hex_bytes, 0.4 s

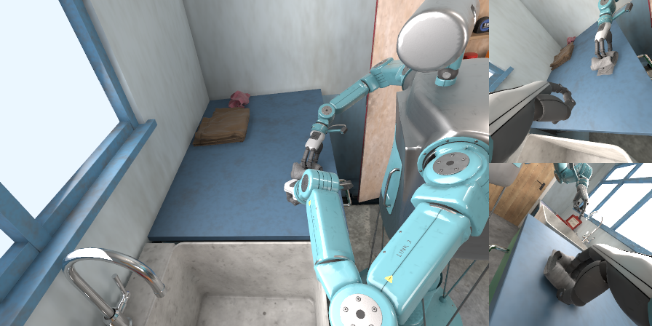R 141 760 908, -23 93 -30, -57 -38 -73, 34, tips 15 22 124, 21 71 125, 4 71 125. L 48 643 585, -3 100 6, 47 7 -88, 0, tips 33 -78 95, 29 -110 121, 5 -40 64. Base. Camera 1634, -11 61 79, 99 17 0

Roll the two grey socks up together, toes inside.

7FC84A81D69A807801C1E80383A7FD8007BC8028017C7800800800800800800800FFF800800800800800800800800800800800800
